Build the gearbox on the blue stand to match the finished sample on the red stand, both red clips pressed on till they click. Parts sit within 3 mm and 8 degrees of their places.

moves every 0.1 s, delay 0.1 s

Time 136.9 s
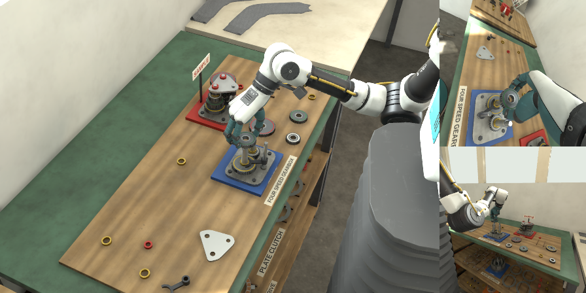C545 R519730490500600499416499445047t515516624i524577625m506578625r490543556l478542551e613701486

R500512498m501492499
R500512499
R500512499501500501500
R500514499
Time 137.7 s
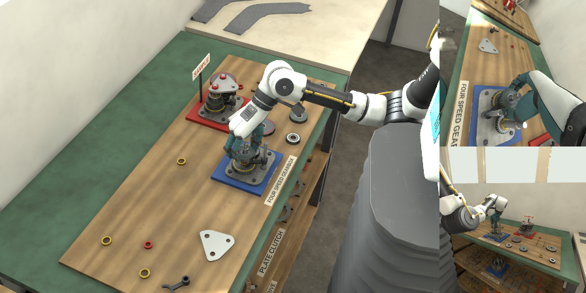C545 R519746490499600500416499445047t516516624i524577625m507578626r490543556l478542551e613703480

R500503499
hold
hold
Rt500512499i499494500m500494499
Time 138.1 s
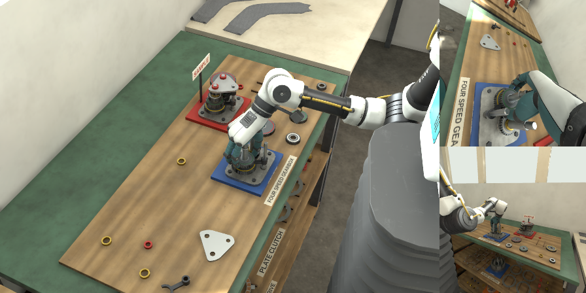C545 R519749490499600500416499445047t516516624i524577625m507578626r490543556l478542551e613704480

Rt500504500i500498500m500498500
Rt500499500i500501500m500501500
Rt500497500i500503500m500503500
Rt500495500i500505500m500505500
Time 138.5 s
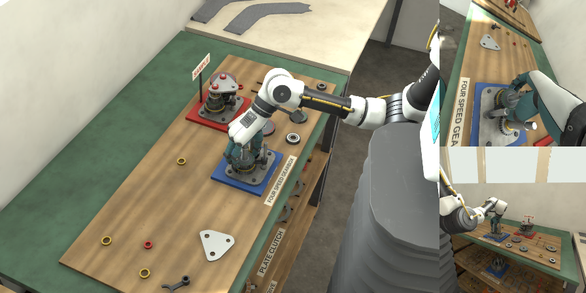C545 R519748490499600500416499445051t516513624i524579626m507579626r490543556l478542551e613704480

Ri500505500m500505500r500498504l500499504
Rt500498500l500499503
Rm500501500r500498507l501498505
R500498499m500500499r500499504l500500503
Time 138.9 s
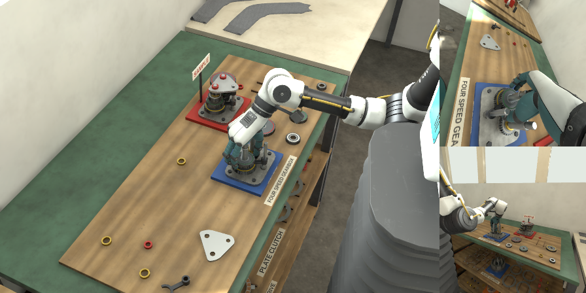C545 R519748490499600500416499445059t516510624i524583626m507584626r490541560l478540554e613704480

R500491499r500500504l500501503
R500482499r500500502l500500502
R500470499r500500502
R501460501500499500500r500500502
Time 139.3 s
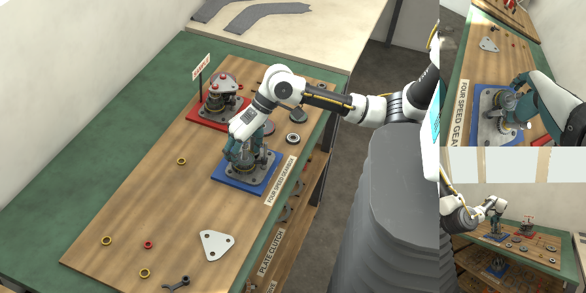C545 R519742490499600500416499445059t516510624i524583626m507584625r490541564l478540558e613703482

R506453507500497500500l501500501
R512454516500495499500r500500501l501500501
R522469530500493499500
R530485540499490499500l500499501
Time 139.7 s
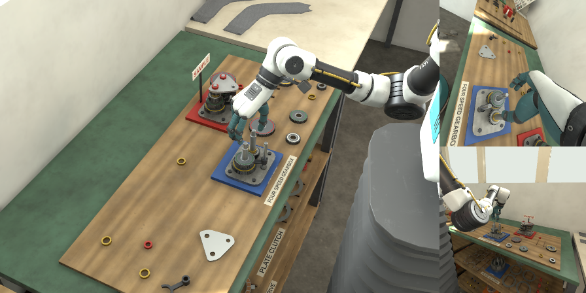C545 R524726497499600501420500440059t516510624i524584626m507584625r490541566l479540559e618694499

R536499546499488500500
R537506547499487500500
R536516547500488500500
R534523546500489500500
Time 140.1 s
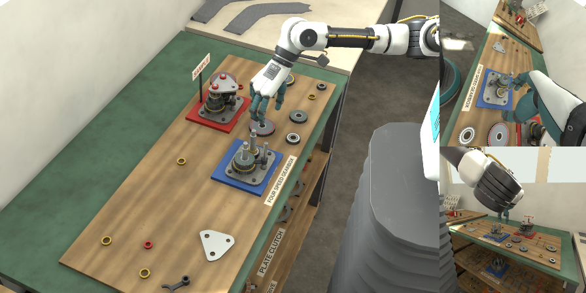C545 R539728516499600500432499427059t516510624i524584626m507584625r490541566l478539560e631669521

R533528544500489500500
R532530543500489499500
R532531543500488499500
R532532542500488500500
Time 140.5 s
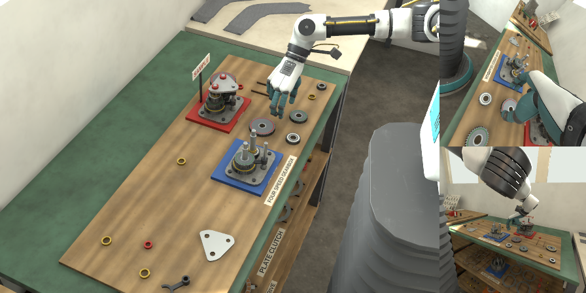C545 R553741534500600499444499417059t516510624i524584626m507584625r490541566l478539560e631667523

R528529536500490500500
R523524528500492499500
R516516519501494499500
R510510512501496499500
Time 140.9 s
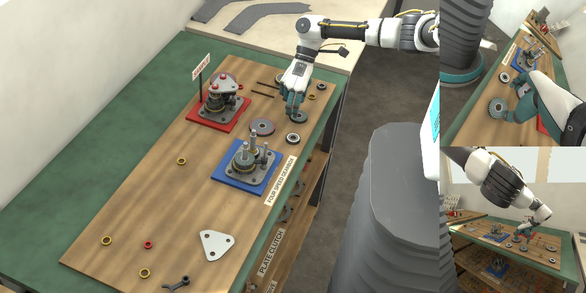C545 R563751547499600498454498411059t516510624i524584626m507584625r490541566l478539560e624673520

R505504505
hold
hold
hold
hold
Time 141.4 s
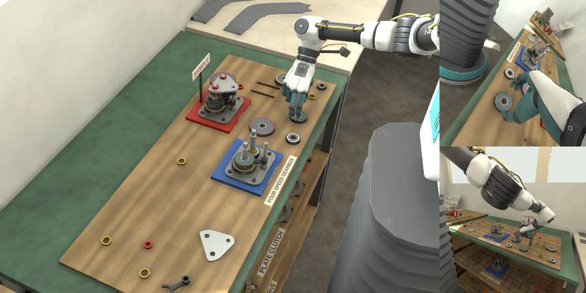C545 R564753549500600499456499410059t516510624i524584626m507584625r490541566l478539560e622674519

R501503499t499497500i500503500m500503500
R501507499501500501500
R501512499
R500514500t500499500
R499513499
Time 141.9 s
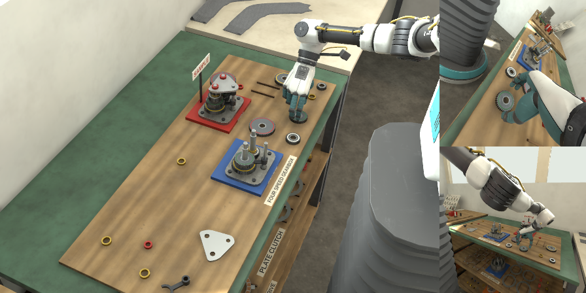C545 R564757549499600500456499410064t515507624i524586626m507587625r490541566l478539560e619677517

R500509498
R500506498
R500503499
hold
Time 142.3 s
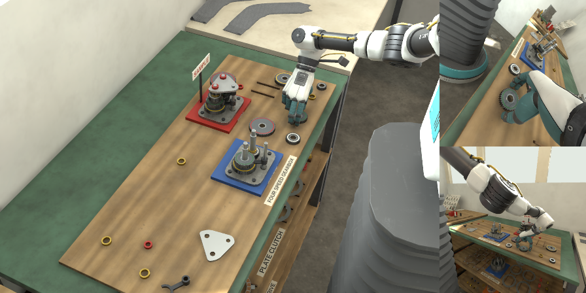C545 R564761549499600500456499410065t515507624i524586626m507587625r490541566l478539560e616679516

hold
hold
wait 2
R501497498
hold
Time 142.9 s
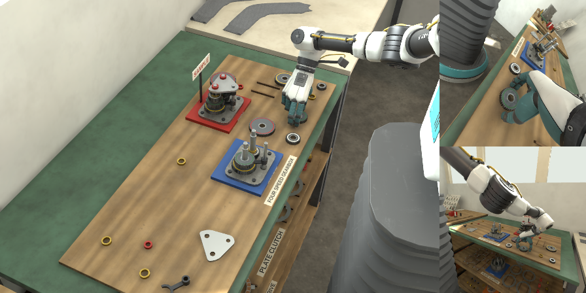C545 R564762549499600500456500410065t515507624i524586626m507587625r490541566l478539560e616679516

hold
hold
Rt500505500i500496500m500495500
hold
Rt500505500i500495500m500495500
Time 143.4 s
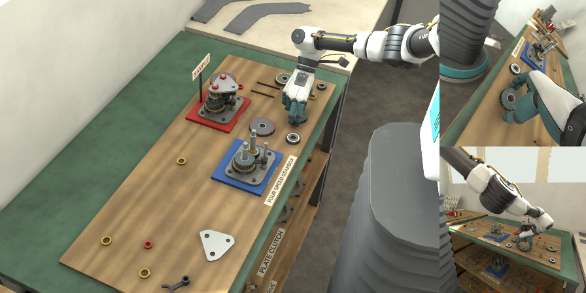C545 R564762549499600500456500410058t515510624i524583626m507583625r490541566l478539560e616679516

Rt500504500i500495500m500495500
Rt500504500i500495500m500495500
Rt500504500i500495500m500495500
Rt500504500i500498500m500501500
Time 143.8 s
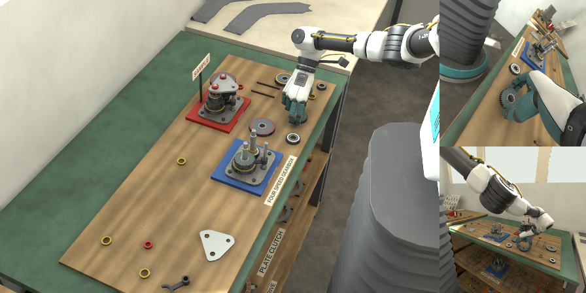C545 R564762549499600500456499410049t515515625i524578626m507579625r490541566l478539559e616679516

Ri499498500m500499500
Rt500509499i499496499m499496499r500500498l501501498
Rt501515498i499492499m499492498r500500497
Rm500492498l501501497
Rt501516498i499490499m500491499r500500497
Rr500500497l500500498
Rt501516497m500491498l500500498
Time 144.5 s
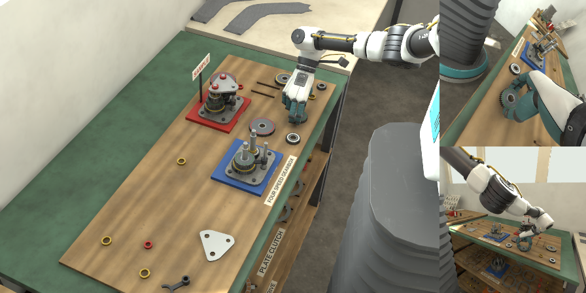C545 R564762549499600500456499410047t515516625i524577626m506577625r490541562l479540556e616679516

Rm500492498r500500497l500500498
hold
R500496498r500501497l500501498
R500494498
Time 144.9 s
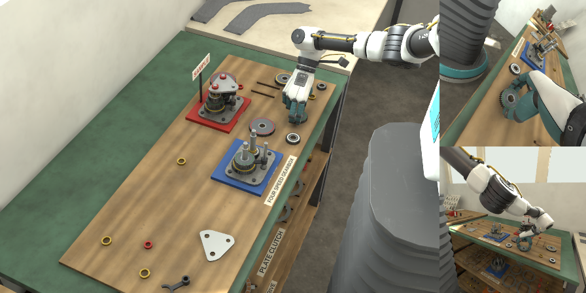C545 R564761549499600500456499410047t515516624i524577626m506577625r490541559l478540553e616678516

R500488499
R500481499500501500500i499492499r500501498l500501498
R494476497500504500500
R483473493500508500500
